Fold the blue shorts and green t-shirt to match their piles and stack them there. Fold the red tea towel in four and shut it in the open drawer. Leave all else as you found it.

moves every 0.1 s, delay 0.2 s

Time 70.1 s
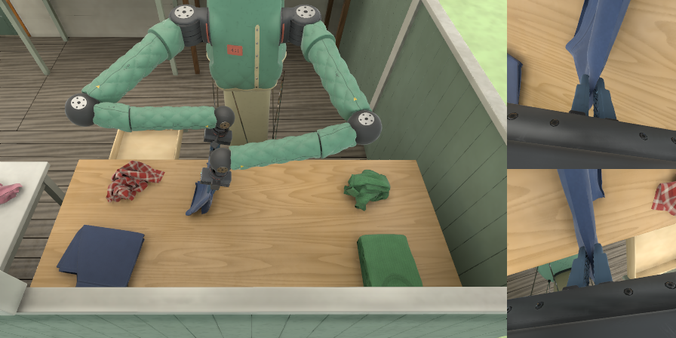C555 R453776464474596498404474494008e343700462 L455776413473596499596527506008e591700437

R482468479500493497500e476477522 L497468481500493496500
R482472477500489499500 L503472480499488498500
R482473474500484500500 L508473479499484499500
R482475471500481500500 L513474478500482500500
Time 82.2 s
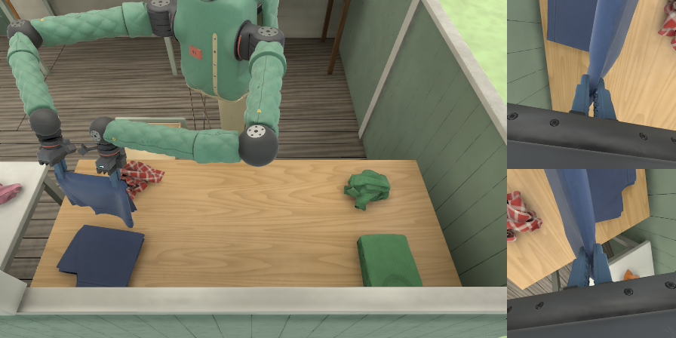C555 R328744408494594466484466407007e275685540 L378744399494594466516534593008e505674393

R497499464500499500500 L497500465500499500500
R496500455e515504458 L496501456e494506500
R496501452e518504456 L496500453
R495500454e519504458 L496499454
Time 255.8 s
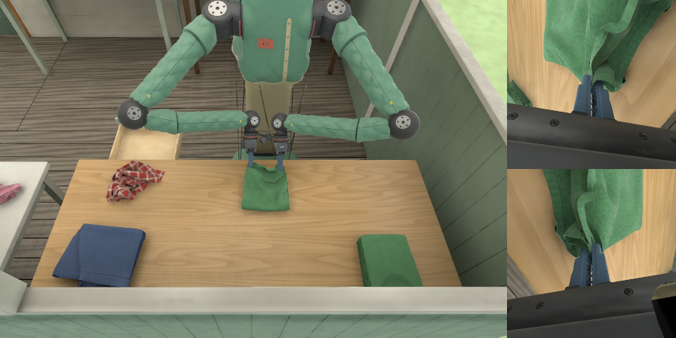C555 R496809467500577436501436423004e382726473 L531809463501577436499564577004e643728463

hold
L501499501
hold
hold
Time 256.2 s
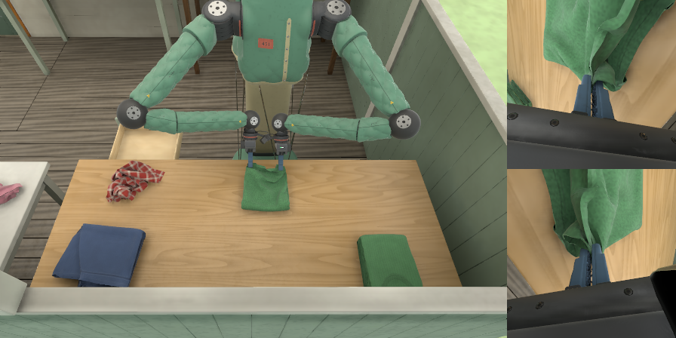C555 R496810467500577436501436423004e382726473 L531809463501577436499564577004e644728463

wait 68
R501502501499500500500 L500502501498500501500
R501505502497500500500e502502498 L500505502497500501500
R500509502495500500500 L501509503496500500500
R500511502494500500500 L501511503495500500500e494508500
R500513503494500500500 L501513504494500500500
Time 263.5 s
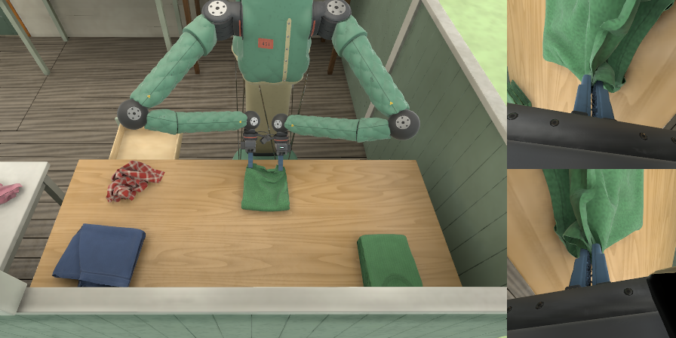C555 R496811467501575434501434425004e383728473 L531811463501575434499566575004e643730464

R501513503495500500500 L501513504494500500500
R501510503496500500500 L501510503495500500500
R501506502496500500500 L501507502497500500500
R501503502 L500503502498500500500
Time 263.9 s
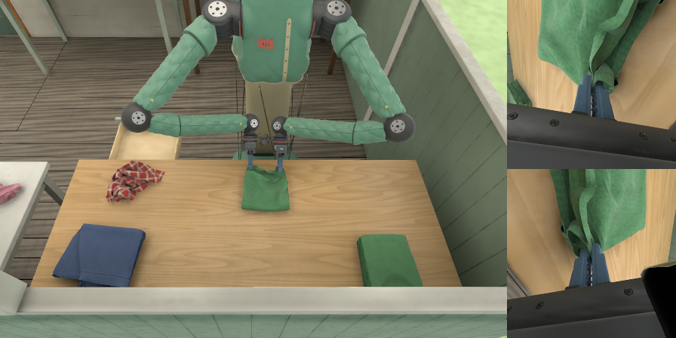C555 R496817468500570429501429430004e384734474 L531817464501570428499572570004e641735464

hold
hold
hold
hold
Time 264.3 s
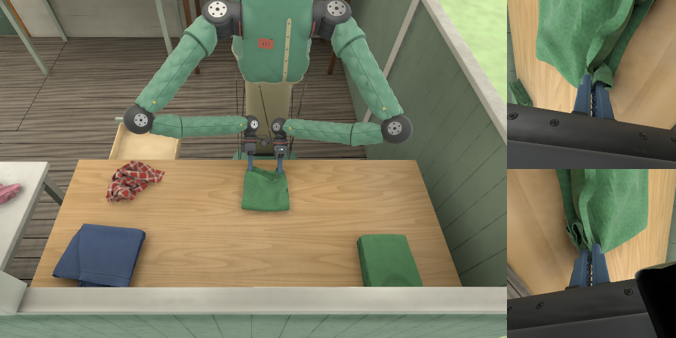C555 R496819468501568427500427432004e385735475 L531818464501568427499573568004e640736464

L501499501
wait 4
R500499501500500500510 L500499501500500500510
R500499501500500500503 L500499501500500500503
R501499501500500500508 L501499501500500500508
R501498501 L501498501
hold
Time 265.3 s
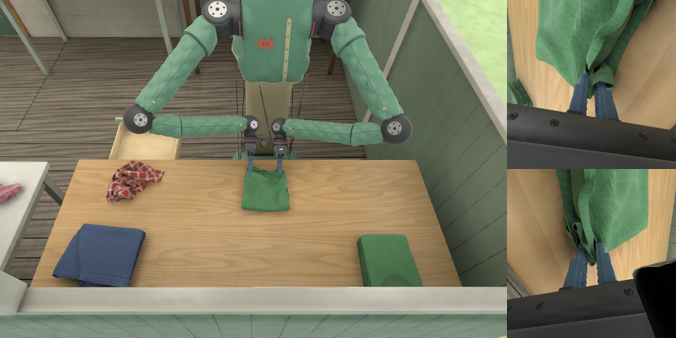C555 R496819468501569427500427431011e384735475 L531818464501568427499573568005e640736464

hold
R501498502500500500506 L501499502500500500506
R501498503 L501498503
R501497505 L500497506
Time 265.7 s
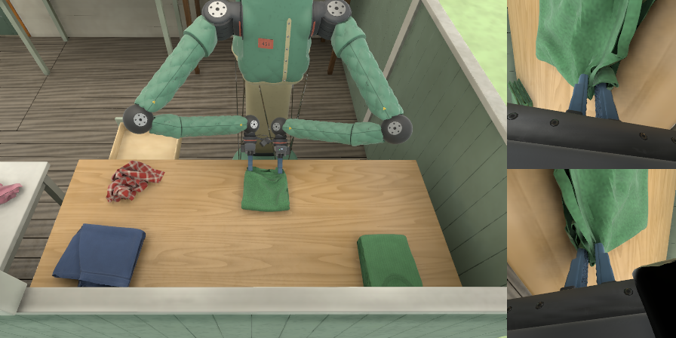C555 R496818468501569427500427431018e384735475 L531818464501568427499573568018e640736464

R501495509e502498498 L500495509
R501493513500500500503e502498498 L501493512500500500503
R500492514 L501492514
R500490513 L501490513e498497498
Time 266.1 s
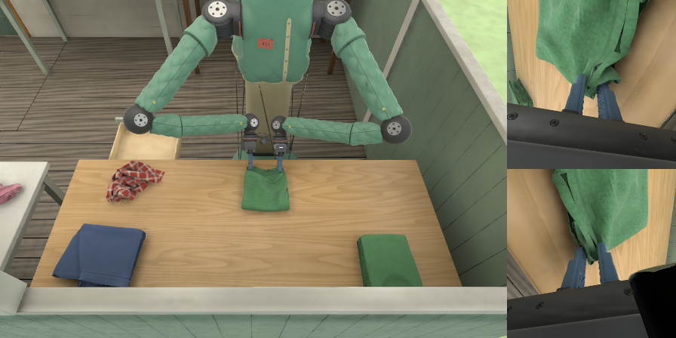C555 R496817471501569427500427431021e385735474 L531817468501568427499573568021e640737464

R501488510 L500488510
R501483506 L500483506
R501477504 L501477505
R501474503e497486496 L502474503
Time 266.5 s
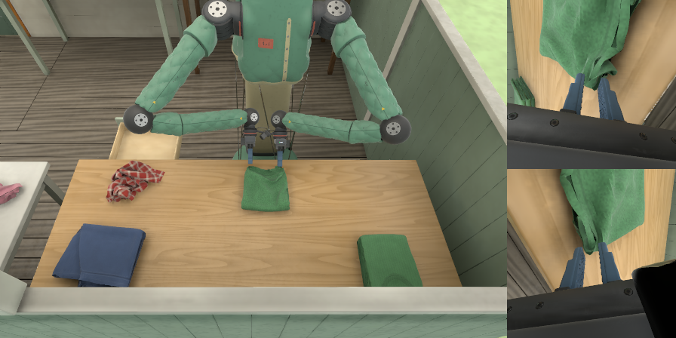C555 R496812476501569427500427431021e384735475 L531812472501568427499573568021e639736464

R501477503 L501478502
R501484501 L501485501
L500492501e501493498
Le500495498
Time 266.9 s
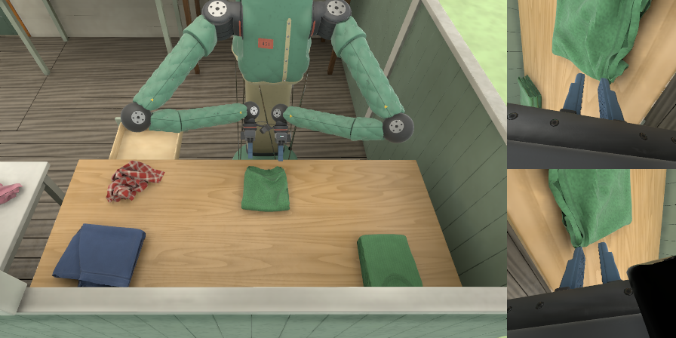C555 R496803476501569427500427431021e383731474 L531803472501569427499573569021e640732463

hold
L501499501
hold
hold
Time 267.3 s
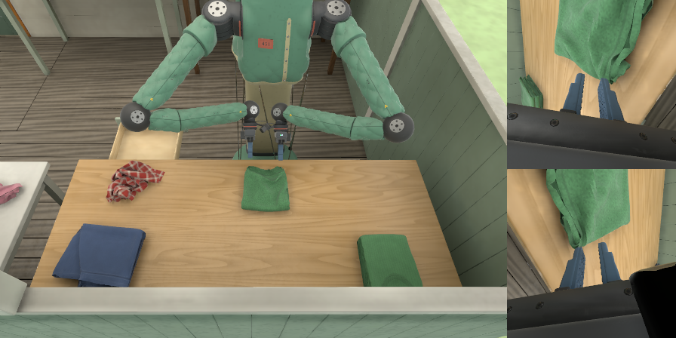C555 R496803476501569427500427431021e383731474 L531803472501568427499573568021e640732462

R502499502
hold
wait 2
R500497493503500500504 L501498494503500500504
R499496484507500500511 L501497485507500500511
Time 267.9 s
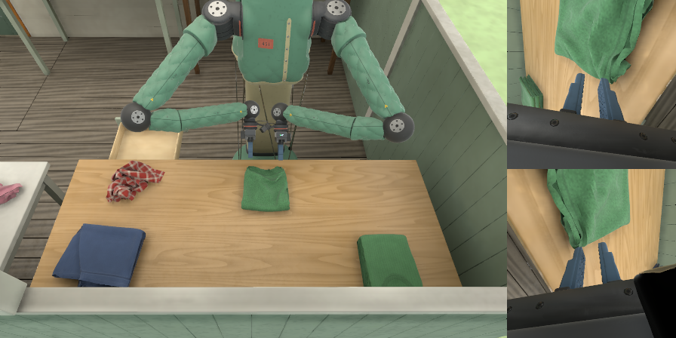C555 R496803476501569427500427431021e384731474 L531803472501568427499573568021e640732462

R499496473511499501500e488469499 L501497474511500500500
R499497466515499501513e488464498 L502498468515500500518
R499497463517500500500e489465499 L502498465517500501500
R499498464517501500507e491469498 L502498466517500501507
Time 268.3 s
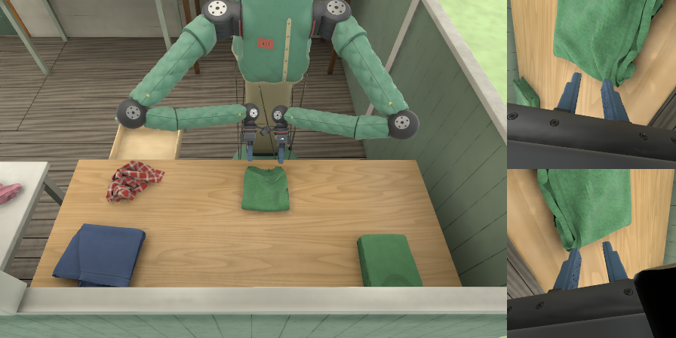C555 R495802468501577436501436423039e379720473 L531802464502577436499564577039e646724463

R499498467516500500500e495473497 L501498469516500500500
R499499468516500500504e499476495 L501499470516500500504
R499499469517500500500 L501500471517500501500
R499500469517500500500 L501500471517500501500
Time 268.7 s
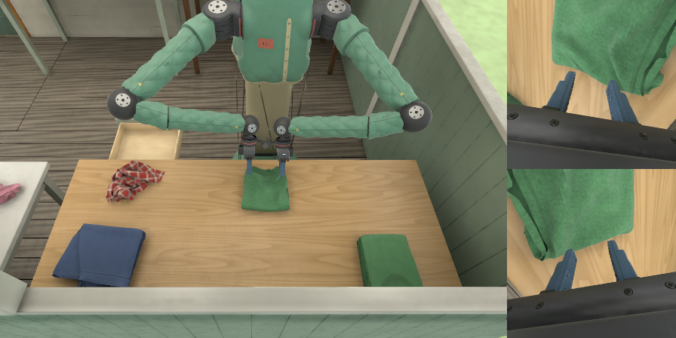C555 R495802452500590457501457410050e377709472 L532802449501590457499543590050e651715463

R499503470517500499500 L501503471516500500500e496492496
R499506472516500499500 L501506473516500500500e493496495
R499508472516500500500 L501509474516500500500e490499494
R499511472516500500500 L501511474516500501500
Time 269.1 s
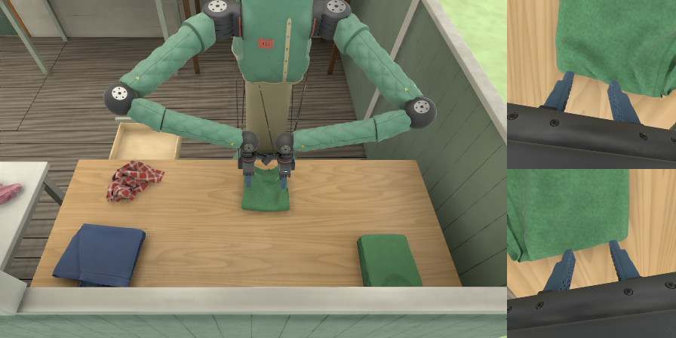C555 R494804438500598481501481402050e379703470 L532804437501598480499520598050e650711462

R500515473517500500500 L501514475516500500500
R500516475516500500500 L502515477516500500500
R500513480513500500500 L501513481513500500500
R499509488509500500500 L501509487509500500500
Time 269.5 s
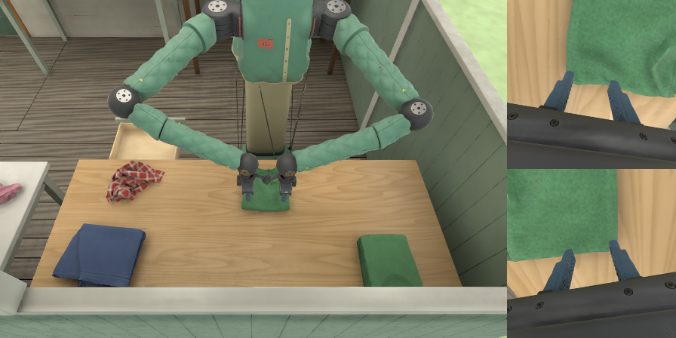C555 R494810426500600506501506400050e386706465 L532810425500600505499495600050e645713460

R499504495 L500504495505500500500
hold
R501497502500500501500
R501498501
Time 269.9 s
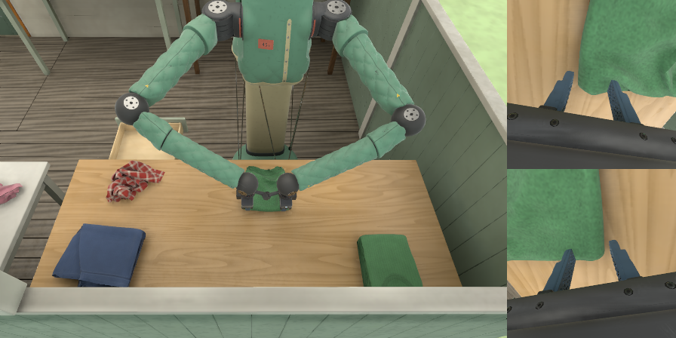C555 R493814421500599517501517401050e389708463 L532813420500598517499483598050e642716459

hold
hold
hold
hold
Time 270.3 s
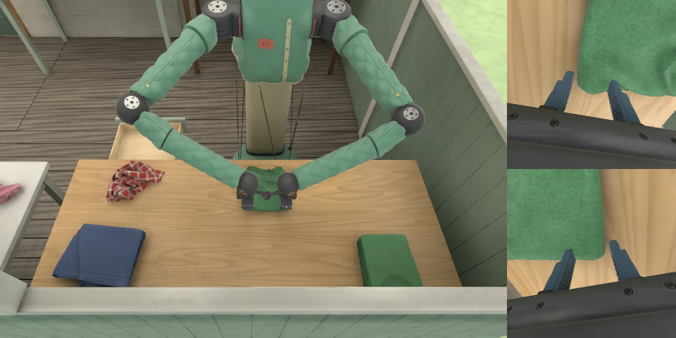C555 R494813421500599517501517402050e390708463 L532813420500599517499483599050e642716459

R499498501
hold
hold
R501499501
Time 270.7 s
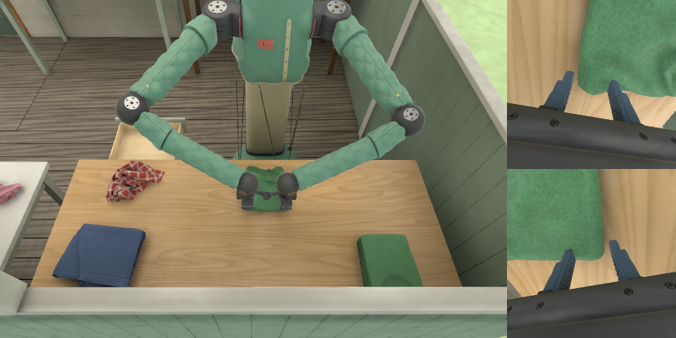C555 R493813421500599517501517401050e389708463 L532813420500599517499483599050e642716459

hold
R501502501 L501502501
R501506501 L501507501
R501512502500500500497 L501512501500500500497
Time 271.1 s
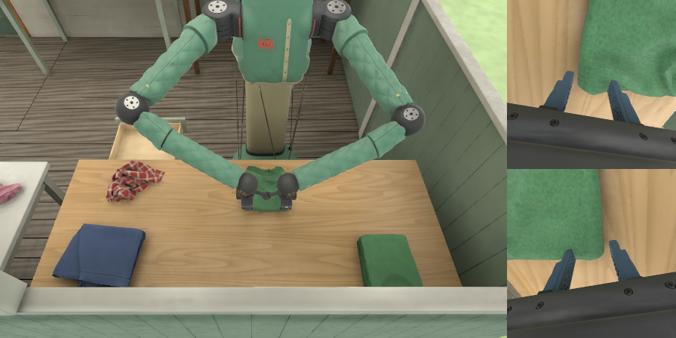C555 R493814421500599517501517401050e389708463 L533814420500599517499483599050e642716459

R500516502e509510496 L501516500
R500517502 L501517500
R501512501 L501513501
R501509502 L500509501e492507498
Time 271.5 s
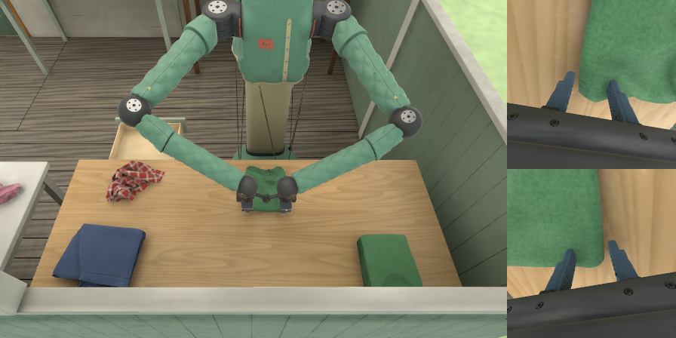C555 R493820421500598517501517402047e391711463 L533820420500599517499483599047e640720459

R501507501 L500507501e492505498
R501505501 L500504501
R501502501 L501502501
hold
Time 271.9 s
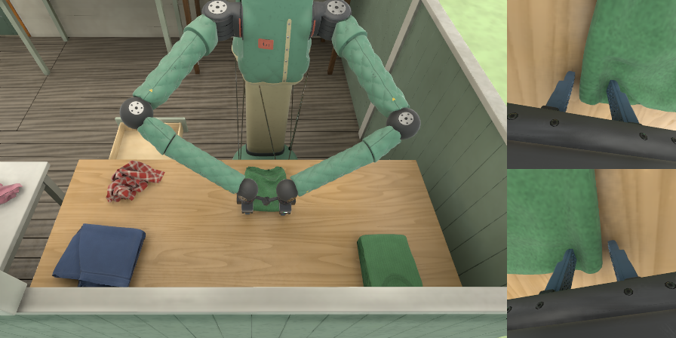C555 R493824421500599517501517402047e392713463 L533824420500599517499483599047e639721459

hold
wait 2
R501502503502500500494 L501501503502500500494
R501502505504500500488 L501501505503500500488
R501502506505500500500 L501501506504500500500
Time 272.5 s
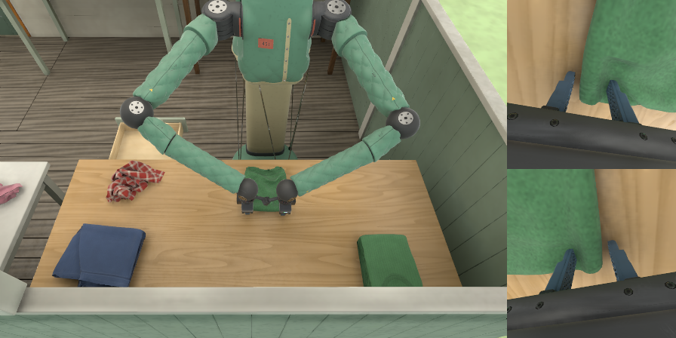C555 R493824421500599517501517401047e392713462 L533824420500599517499483599047e639722459

R501501507505500500490 L501502507505500500480
R501502508506500500490 L500501507506500500500
R501501507507500500494 L500501507507500500490
R500501508508500500500 L500501507508500500490
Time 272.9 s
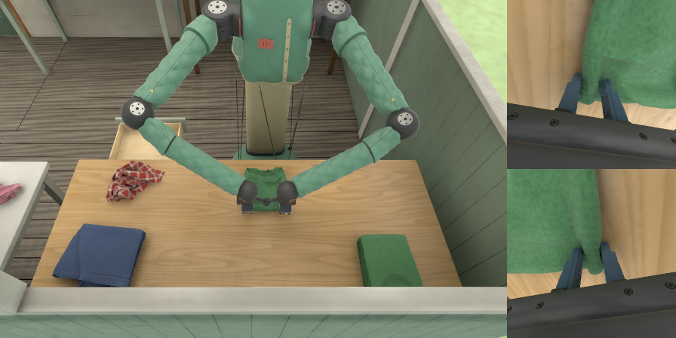C555 R493824422500597523501523403026e393714462 L533824421500597523499477597029e639723459

R500502508510500500490 L501500506509500500493
R500502507512500500492 L501501507511500500500
R501501508513500500500 L501501506512500500500
R501502506509500500493 L501501505509500500492
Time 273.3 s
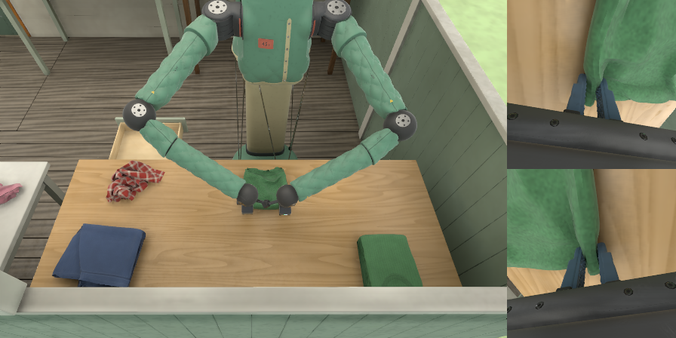C555 R493824424500594535501535406015e395716461 L533824423500594535499465594015e637725459

hold
R500502504501500500495 L500501504501500500495
R500502504500500500495 L500501504500500500495
L501501503500500500495
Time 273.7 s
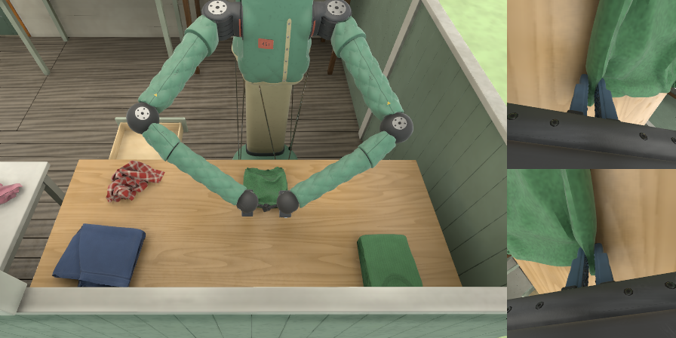C555 R493824425500590544501544410009e397718461 L533824424500590544499456590010e635727459

hold
L501501502
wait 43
R501495504499500500500e504498497 L501494503498500500500
R501487506497500500500 L500486504497500500500e501492498
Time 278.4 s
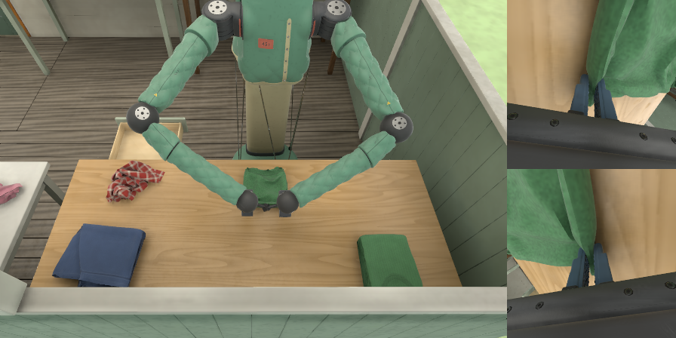C555 R493824425500590544501544410009e396718461 L533824424499590544499456590009e635727459

R501477507495500500500 L500476506495500500500e505486498
R500469507493500500500 L500469507493500500500e508483499
R500465507492500500500 L501465508492500500500e510482500
R501465508492500501500 L501466508493500500500e509482500
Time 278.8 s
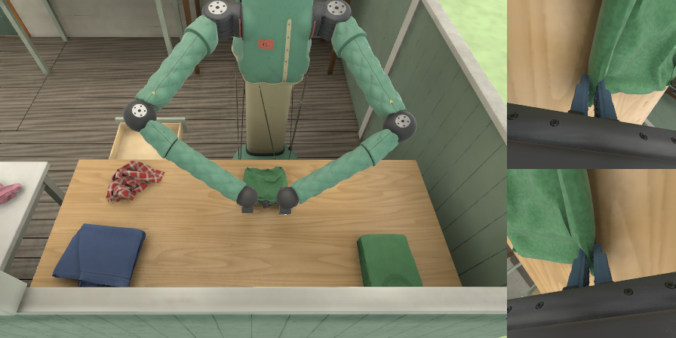C555 R493817426500592539501539408008e392711462 L532817426500592539499461592009e640720459

R501467509492500501500 L501467508493500500500
R500467508492500500500 L500467509492500500500
R500467509492500500500 L500467509491500500500
R500467508492500500500 L501467509491500500500
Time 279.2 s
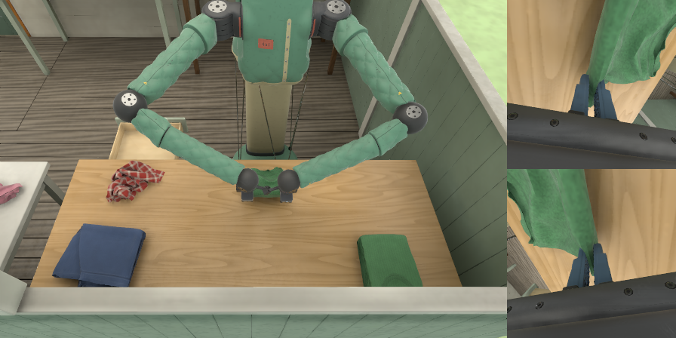C555 R493803430500596527501527404008e386703465 L532803429500596528499472596009e645711460

R501466507491500500500e493482503 L501466507491500500500e506482501
R501466505491500500500e494481503 L501467505492500500500e505480500
R501466504491499500500e495482503 L501466504491500500500
R501466503491500500500 L501465502490501500500
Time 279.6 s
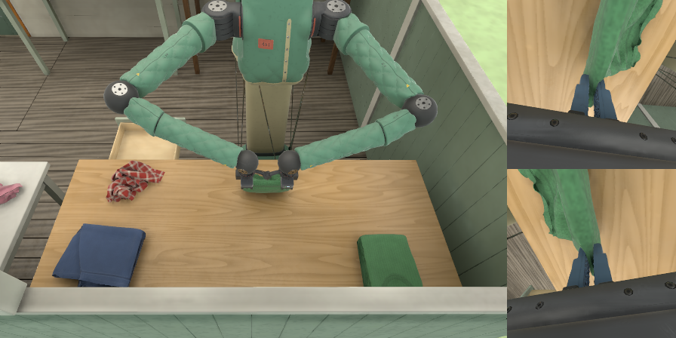C555 R493789432500599515501515401008e380694468 L532789432500599514498486599009e650702461

R501465501491500500500 L500465502490501500500
R501465501490500500500 L500466501491500500500
R501464500490500500500 L501464500490500500500
R500465499490500501500e497483503 L501465499490500500500
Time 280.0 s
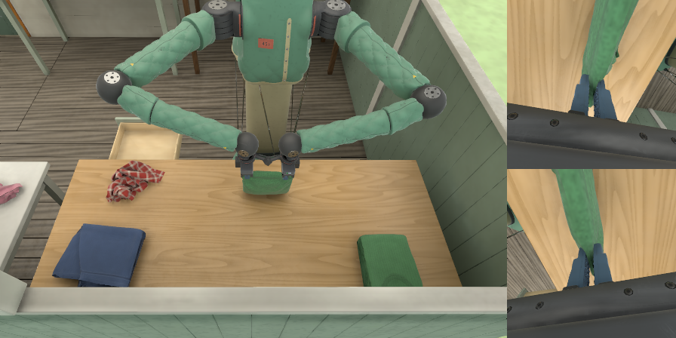C555 R493775433500600501501501400008e377686471 L532775432500600500499500600009e653693462

R501465496491500501500e499482502 L501465496491500500500e500480499
R501465493491500500500e500483502 L501466493491500499500
R501466489491500500500 L501465489491500500500
R501468487491500500500 L500468488491500500500
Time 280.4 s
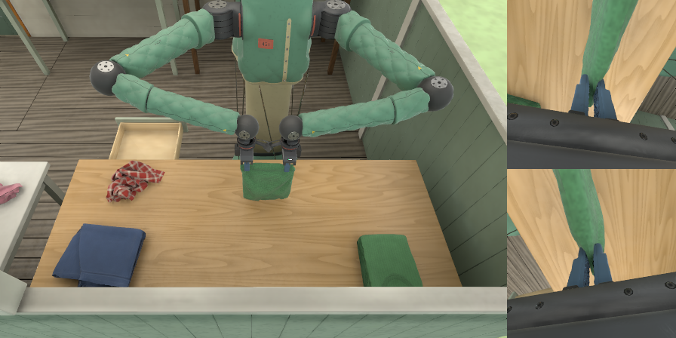C555 R493760432500599487501487401008e374678473 L532760431500599487499513599009e654684463

R501472488493500500500 L501473488493500500500
R501481491495500500500 L501481491495500500500
R501489495 L501489495497500500500
hold
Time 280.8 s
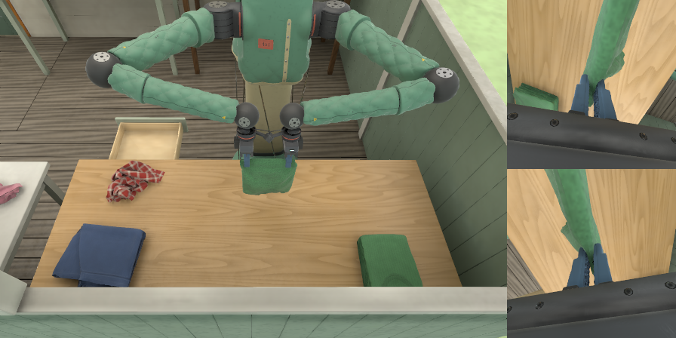C555 R493748426500597476501476403008e374673475 L532748425501597476499524597008e655678464

hold
hold
hold
hold
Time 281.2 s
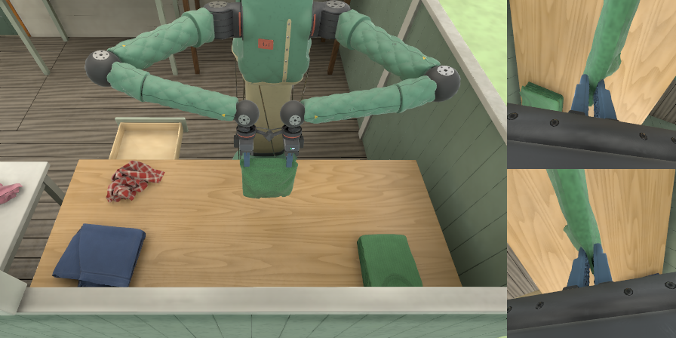C555 R493747425500597475501475403008e374673475 L532747424501597474499526597008e655678464

R501498502
L501499502
R501498502
hold
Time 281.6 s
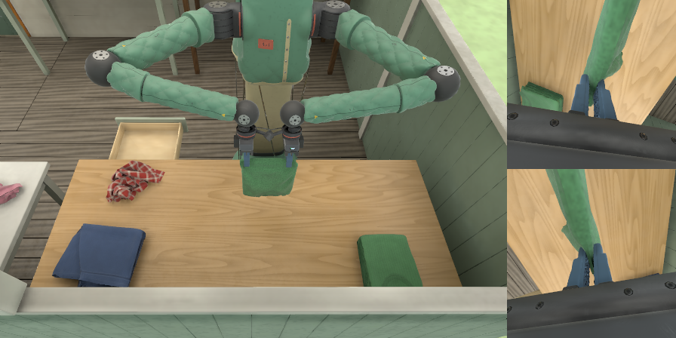C555 R493747425500597475501475403008e374673475 L532747424501597474499526597008e655678464

hold
hold
hold
hold
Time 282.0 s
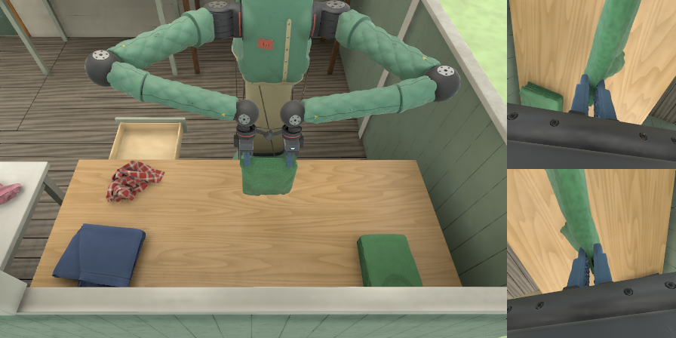C555 R493747425500597475501475403008e374673475 L532747425501597474499526597008e655678464

hold
hold
hold
hold
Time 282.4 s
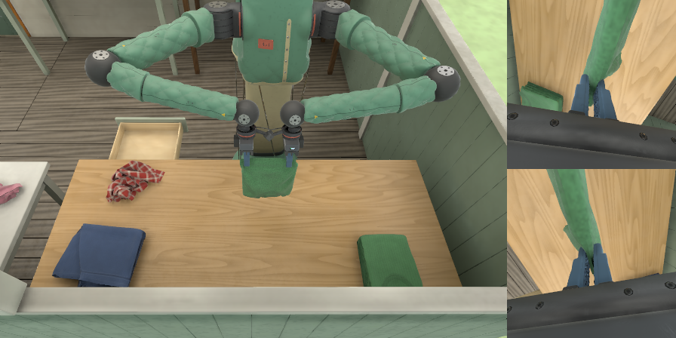C555 R493747425500597475501475403008e374673475 L532747425501597474499526597008e655678464

hold
hold
hold
hold
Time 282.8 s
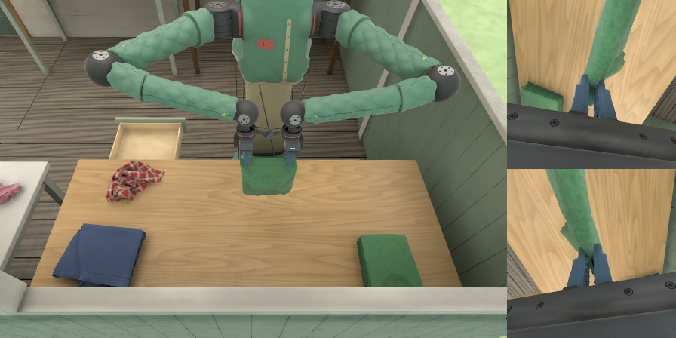C555 R493747425500597475501475403008e374673475 L532747425501597474499526597008e655678464

hold
hold
hold
hold
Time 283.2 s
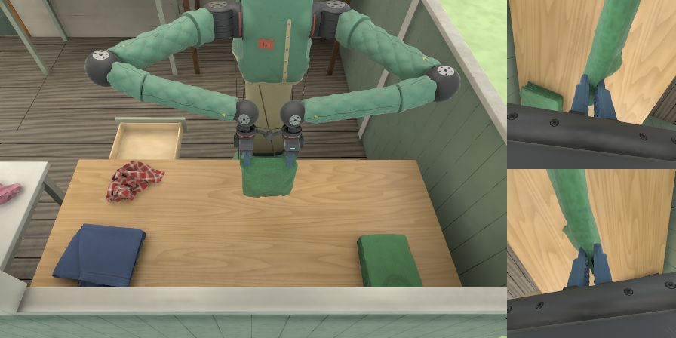C555 R493747425500597475501475403008e374673475 L532747425501597474499526597008e655678464

hold
B500500501
B500500509
B500500525
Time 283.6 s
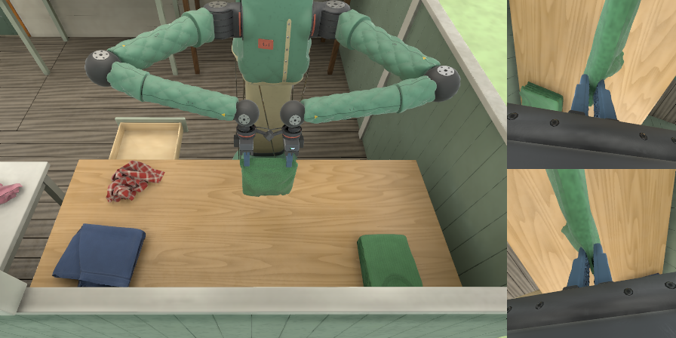C555 R493747425500597475501475403008e374673474 L532747425501597474499526597008e655678464

L502498501 B500500542
B500500555
B500500563
B500500566
